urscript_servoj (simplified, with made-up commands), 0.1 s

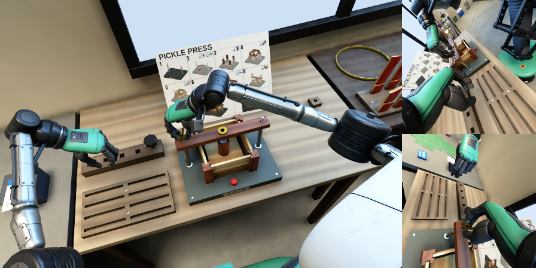R joints 74 -2 -64 70 61 -68 3, 513 191 205, -2 4 -100, 50 86 3, 12, tips 15 33 124, 24 59 126, 7 59 125, -10 43 56, -22 42 51. L joints 71 61 -54 59 110 -101 -91, 490 424 197, 0 0 -100, 2 100 0, 19, tips 15 -30 125, 24 -64 125, 7 -64 125, -9 -40 66, -22 -39 59. Torso joints 306. Base. Camera 70 182 796, 59 -6 -81, -24 -97 -10
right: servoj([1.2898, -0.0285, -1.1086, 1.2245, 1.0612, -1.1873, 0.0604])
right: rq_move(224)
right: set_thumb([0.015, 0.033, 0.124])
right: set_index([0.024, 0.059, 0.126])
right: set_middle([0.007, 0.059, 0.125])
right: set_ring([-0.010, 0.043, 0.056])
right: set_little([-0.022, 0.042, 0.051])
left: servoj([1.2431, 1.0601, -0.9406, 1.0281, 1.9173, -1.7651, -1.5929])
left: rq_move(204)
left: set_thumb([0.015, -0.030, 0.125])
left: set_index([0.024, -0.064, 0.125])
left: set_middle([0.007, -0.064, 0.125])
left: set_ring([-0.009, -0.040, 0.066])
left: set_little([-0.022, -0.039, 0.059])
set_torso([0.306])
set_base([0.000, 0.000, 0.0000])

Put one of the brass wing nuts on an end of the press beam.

right: servoj([1.2733, -0.0295, -1.1177, 1.2192, 1.0514, -1.1714, 0.0562])
right: rq_move(255)
right: set_thumb([0.016, 0.043, 0.121])
right: set_index([0.023, 0.053, 0.124])
right: set_middle([0.006, 0.055, 0.123])
right: set_ring([-0.010, 0.042, 0.056])
right: set_little([-0.021, 0.042, 0.051])
left: servoj([1.2437, 1.0587, -0.9409, 1.0251, 1.9165, -1.7658, -1.5945])
left: set_thumb([0.015, -0.030, 0.124])
left: set_index([0.024, -0.063, 0.125])
left: set_little([-0.021, -0.039, 0.059])
set_base([0.000, 0.000, 0.0001])
